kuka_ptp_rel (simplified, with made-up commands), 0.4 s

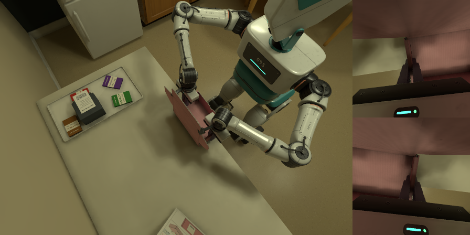R joints 107 29 -109 99 103 -77 67, 460 -115 795, 2 0 -100, -2 -100 0, 9. L joints 91 31 -87 97 -88 94 -115, 463 115 805, 0 0 -100, -1 -100 0, 9. Torso joints 210. Base. Camera 794 265 1808, -22 -31 -92, -83 56 1

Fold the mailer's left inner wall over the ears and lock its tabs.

R: PTP_REL {A1 -0.03, A2 -0.08, A3 0.01, A4 -0.16, A5 0.06, A6 -0.04, A7 -0.09}
R: GRIP(0.0)
L: PTP_REL {A1 -0.43, A2 0.37, A3 -2.16, A4 0.29, A5 -0.59, A6 -2.31, A7 -0.12}
L: GRIP(0.0)
